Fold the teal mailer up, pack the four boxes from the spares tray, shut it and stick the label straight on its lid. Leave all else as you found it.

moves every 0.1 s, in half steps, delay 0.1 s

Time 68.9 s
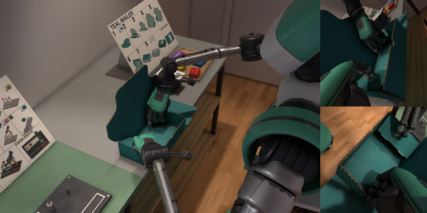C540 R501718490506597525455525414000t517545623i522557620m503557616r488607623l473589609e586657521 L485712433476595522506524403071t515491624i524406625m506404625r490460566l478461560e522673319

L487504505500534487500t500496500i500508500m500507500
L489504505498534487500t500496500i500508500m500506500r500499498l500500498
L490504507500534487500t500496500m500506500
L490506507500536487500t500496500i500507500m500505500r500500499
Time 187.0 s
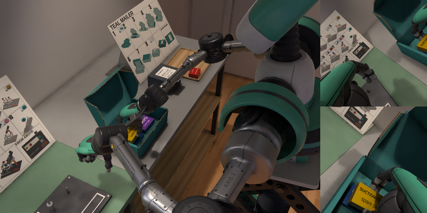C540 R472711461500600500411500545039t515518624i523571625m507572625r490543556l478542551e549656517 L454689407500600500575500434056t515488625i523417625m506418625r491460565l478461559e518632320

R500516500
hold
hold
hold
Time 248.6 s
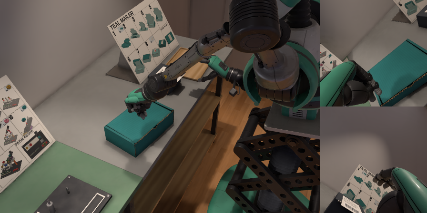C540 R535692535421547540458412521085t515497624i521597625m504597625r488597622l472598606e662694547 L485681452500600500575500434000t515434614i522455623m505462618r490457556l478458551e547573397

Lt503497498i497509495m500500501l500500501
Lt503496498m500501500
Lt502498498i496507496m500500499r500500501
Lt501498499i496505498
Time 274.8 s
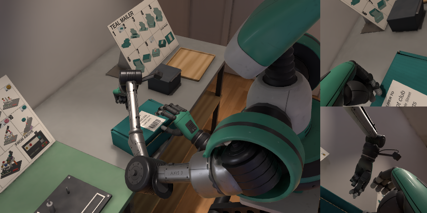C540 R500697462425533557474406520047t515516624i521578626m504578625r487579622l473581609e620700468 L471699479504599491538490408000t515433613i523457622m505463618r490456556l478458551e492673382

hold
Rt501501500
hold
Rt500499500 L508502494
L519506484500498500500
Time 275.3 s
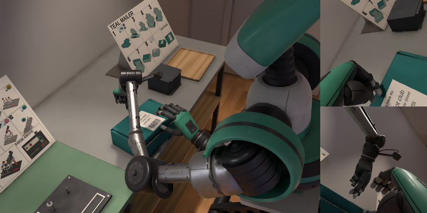C540 R500697462425533557474406520044t515518624i521578626m504578625r487579622l473581609e620700468 L471699479504599491538490408000t515433613i523457622m505463618r490456556l478458551e492673382

Rt500498501 L528512477500496500500
Rt500498501 L529512474500496500500
Rt500498501 L524514481
Rt500498500 L512516489
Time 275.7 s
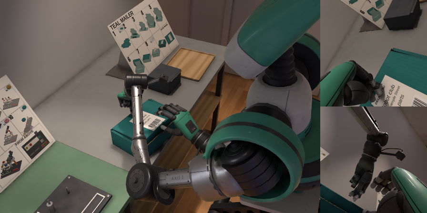C540 R500697461425533557474406520046t515517624i521578626m504578625r487579622l473581609e620700468 L476701475504600491540490409000t515433613i523457622m505463618r490456556l478458551e493677377

L505518497
L502516499
L501514497
hold
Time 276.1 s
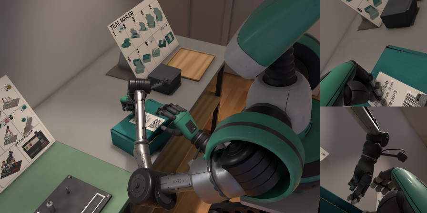C540 R500697462425533557474406520048t515515624i521578626m504578625r487579622l473581609e620700468 L477704474504600491540490409000t515433613i522458622m505463618r490456556l478458551e494678376

hold
hold
L500506500
L500508500
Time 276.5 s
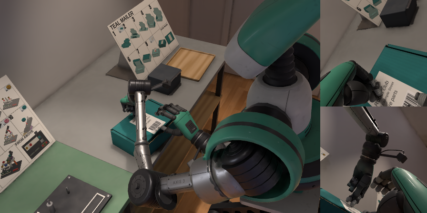C540 R500697462425533557474406520048t515515624i521578626m504578625r487579622l473581609e620700468 L477705474504600491540490409000t515433613i522457622m505463618r490456556l478458551e494679375

L500508500
L500508500
L499510498
hold
L499510498
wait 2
Li497508496
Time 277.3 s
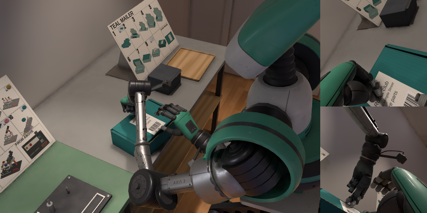C540 R500697461425533557474406520048t515515624i521578626m504578625r487579622l473581609e620700468 L477705474504600491540491409000t515433613i522458621m505463618r490456556l478458551e494679375

R499498498500498500500 L501512497
R497492495500496504500
R495486489500492509500e500500500 Li497509495
R492480484500488513500e502500499 L498512496497498499500
R491474478501482515500e503498501
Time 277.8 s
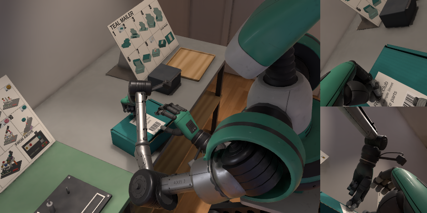C540 R499695460422531554476405519048t515515624i521578626m504578625r487579622l473581609e620700468 L478705474504600492540491409000t515433613i521458621m505463618r490456556l478458551e494679375

R490468471500476518500e503498505 Lt504492495i497509496
R491464464501472520500e501498506
R491462455502468521500e501498506
R492462448502462521500e501498506 Li497509495
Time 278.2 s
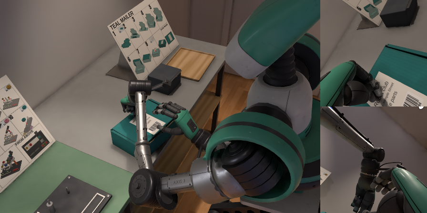C540 R497689454411520542485402516048t515515624i521578626m504578625r488579622l473581609e620699468 L478705474504600491541490409000t515433613i522458622m505463617r490456556l478458551e494679376

R495464442501456520500e502498508 L499514498t504493495i497509495
R499470436502452517500e501498511
R500476430502450513500e500498509 Lt504492494i497509495
R503486427504448507500e500498509 Lt504492495
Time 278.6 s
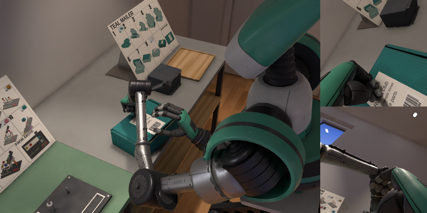C540 R496681441401507514495401512048t515515624i521578626m504578625r488579622l473581609e621699469 L478705474504600491541490409000t515433613i521458621m505463617r490456556l478458551e494679376

R505498426506446499500e501496511
R506510428506446490500e502496513
R508522433506450481500e500496513
R509536442505454475500e501496515
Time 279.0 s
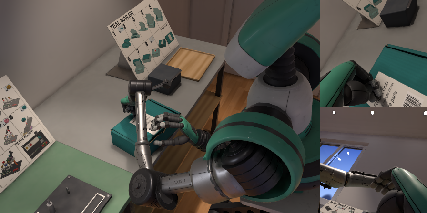C540 R497680424403507478491401506048t515515624i521578626m504578625r488579622l473581609e621698471 L478705474504600491541490409000t515433613i522458621m505463617r490456556l478458551e495679376

R508546453506460468500e500496513
R503556467506470463500e500496513
R500562482506480459500e502496513
R495562498511490461500e499496512
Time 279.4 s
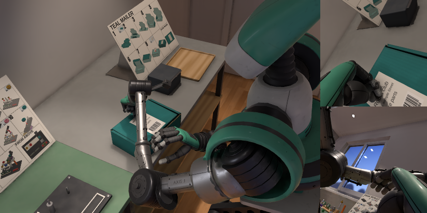C540 R499690413416528453470405497048t515515624i521578626m504578625r488579622l473581609e621698473 L478705474504600491541490409000t515433613i522458621m505463617r490456556l478458551e494679376

R487554509524502472500e497498508
R481544516537510488500e492502502
R479540520543516496500
R475538531541522497500 L498514496
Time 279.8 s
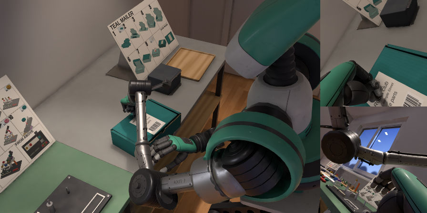C540 R497702414424551459452414483048t515515624i521578626m504578625r488579622l473581609e621698474 L478705474504600491541490409000t515433613i522458621m505463617r490456556l478458551e495679376

R473532539539526498500e493504495
R473520548537530502500e492504497 L498512496
R474506551533532508500e494504496
R477494552530532511500e494504492
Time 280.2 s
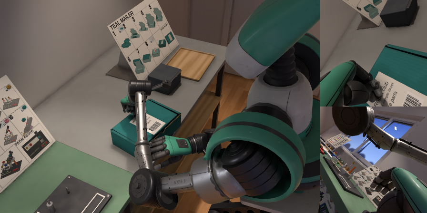C540 R492709423420559489447421469048t515515624i521578626m504578625r488579622l473581609e619699473 L478705474504600491541490409000t515433613i521458621m505463617r490456556l478458551e495679376

R480482553528532515500e494504492 L498514496
R484472553524532517500e495504491
R491468558514538518500e497504490
R501468564497544520500e502502486
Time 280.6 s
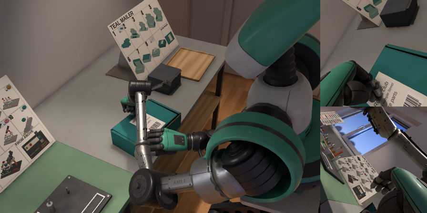C540 R487705435415550518447423466048t515515624i521578626m504578625r488579622l473581609e618699472 L478705474504600491541490409000t515433613i521458621m505463617r490456556l478458551e495679376

R512472563483546520500e505502484
R518474562476544519500t496501500e506502486
R523478558476540519500t494503500e505502488
R524478553480534522500t492504500
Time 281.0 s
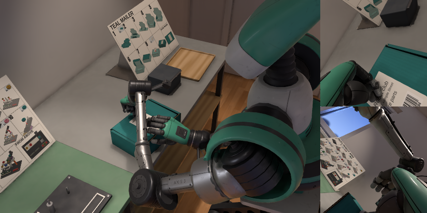C540 R490699448419542540450414489051t521512624i521578626m504578625r488579622l473581609e619700469 L477705474504600491541490409000t515433613i522458621m505463617r490456556l478458551e495679376

R524480548482530522500t490506500
R524484535485524519500t498502500
R523486527487520518500t501500500 L500512496
R519488520489516514500t503499500
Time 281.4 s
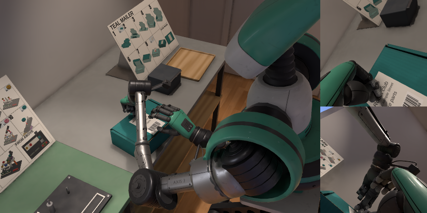C540 R496694458422537551464408511047t512516625i521578626m504578625r488579622l473581609e621700467 L477705474504600491541490409000t515433613i521459621m505463617r490456556l478458551e494679376

R514490515492512511500
R510494511496508506500
R505498506500506504500
R501500502
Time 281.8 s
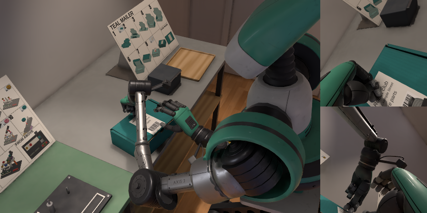C540 R499692461424533556473406520048t515515625i521578626m504578625r488579622l473581609e621700465 L477705474504600491541490409000t515433613i521458621m505463617r490456556l478458551e494679376

hold
hold
R521506480493498490500t500503500i500497500m500498500r500498500l500499500
R543516460486494480500t500508500i500492500m500492500r500492500l500493500
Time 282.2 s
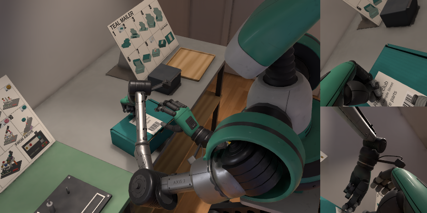C540 R500692461425533557474405520048t515515625i521578626m504578625r488579622l473581609e621700465 L477705474504600491541490409000t515433613i521458621m505463617r490456556l478458551e494679376

R541542457482494478500t500512500i500488500m500488500r500488500l500489500
R523566466486496482500t500511500i500489500m500489500r500488500l500489500
R506582481493498490500t501509498i500495499m500498499r500494500
R496582497t500501500i500498500m500498500l500499500
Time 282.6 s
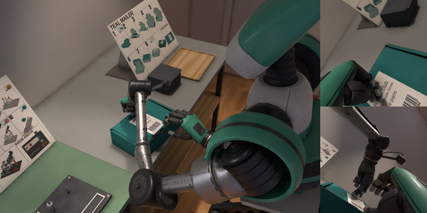C540 R507700453428548550461412528027t515526625i521568626m504567625r488568622l472571609e628697461 L478705474504600491541490409000t515433613i522458621m505463617r490456556l478458551e494679376

R488564508t500502499i500497499r500499500l500498500 L501506497
R484542513t501515496i500490498m500494499 L499496498
R482520514t499500500i500499500m500498500 L489486505
R484508513t500505499i500498500m500498499 L475476517
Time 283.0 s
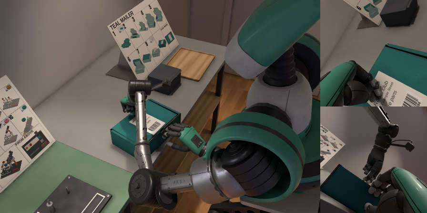C540 R505714454428549550460413529017t516531623i521562625m504565625r488565622l472568609e625698462 L477705474504599490541490409000t515433613i522457622m505463618r490456556l478458551e494679376

R484500513t499492503i500505502m500501501 L459474530500502500500
R482500514i500503501 L449480537501504502500
R482500514 L464488527
R484500513 L485496510
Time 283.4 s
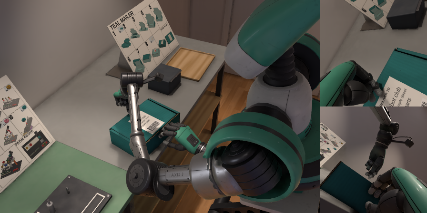C540 R502715457428549549460413529017t515531624i521563626m504564625r488565622l472567609e623699463 L470701479504599490540489409000t515433613i522457622m505463618r490456556l478458551e493673382

R490498507m500501500
hold
hold
hold
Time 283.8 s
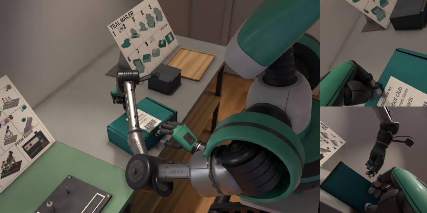C540 R499715458428549549460413529020t515529625i521564626m504564625r488565622l472567609e621700463 L468700480504599491539490409000t515433613i522457622m505463618r490456556l478458551e492672383

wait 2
L495516494500502500500
Rm499501500 L491532487500504500500
L492534488
L501522493
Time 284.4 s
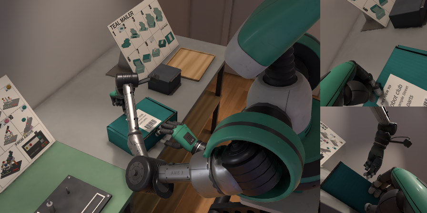C540 R499715458428549549460413529020t515529625i521564626m504564625r488565622l472567609e621700463 L467703479503599491538490408000t515433613i522457622m505463618r490456556l478458551e493674381

L520512483
Rm501500500 L540512468
L552512460
L553512459
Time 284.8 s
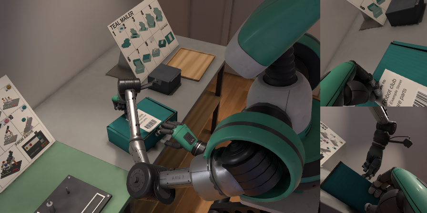C540 R500715458428549549460413529020t515529625i521564626m503565625r488565622l472567609e621700463 L470705476503600491538491408000t515433613i522458621m505463618r490456556l478458551e493677378

L553512459
L553512459
L555512458
L552512460
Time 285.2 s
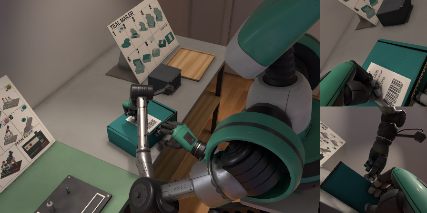C540 R499715458428549549460413529020t515529625i521564626m504565625r488565622l472567609e621700463 L481706468503600492538491408000t515433613i522458621m505463618r490456556l478458551e495682370

L534512474
hold
L504510495
hold
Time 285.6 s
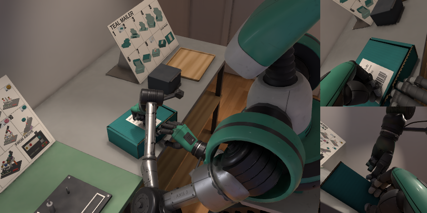C540 R499715458428549549460413529020t515529625i521564626m504565625r488565622l472567609e621700463 L487706463503600491538491408000t515433613i522458621m505463618r490456556l478458551e497684365

hold
L501492506
L496474522
L474466551e484468553
L453474571
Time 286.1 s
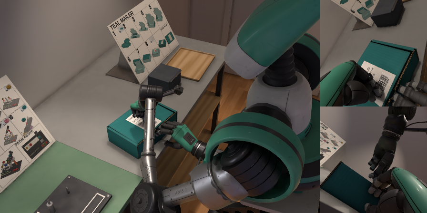C540 R499715458428549549460413529020t515529625i521564626m504565625r488565622l472567609e621700463 L487703466503599491538490408000t515433613i522457622m505463618r490456556l478458551e496683368

L447490572
L452504560
L456510549
L460512545
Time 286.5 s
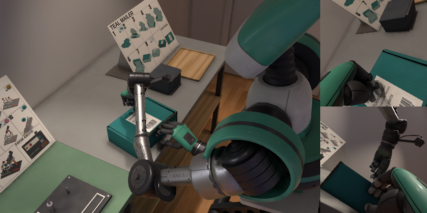C540 R499715458428549549460413529020t515529625i521564626m504565625r488565622l472567609e621700463 L476702480504599490537489408000t515433613i522457622m505463618r490456556l478458551e494676381

L474520529
L492524511
Ri500500499 L518520486
L539510471500500500500
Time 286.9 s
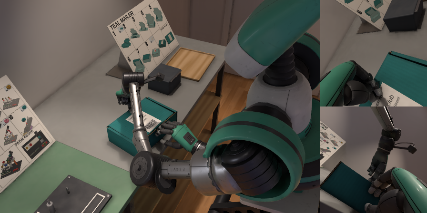C540 R499715458428549549460413529020t515529625i521564626m504565625r488565622l472567609e621700463 L472705485504599491538490408000t515433613i522458622m505463618r490456556l478458551e495673386

L552510460
L553510459
Ri500500501 L553510459
L553510459
